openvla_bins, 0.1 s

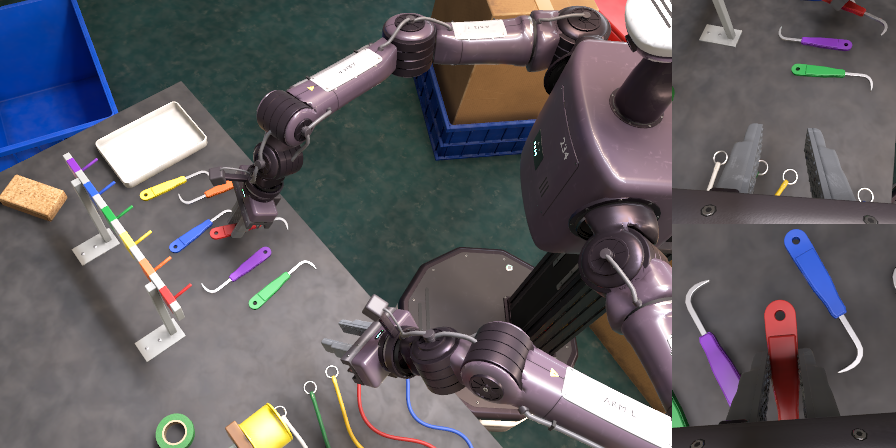R -192 3 1161, -46 55 70, -32 -83 45, 21. L 4 172 925, -63 0 78, 63 -59 50, 32. Camera 1088, 7 -49 -87

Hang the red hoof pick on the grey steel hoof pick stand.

127 129 121 121 117 130 1 128 128 128 128 128 128 74
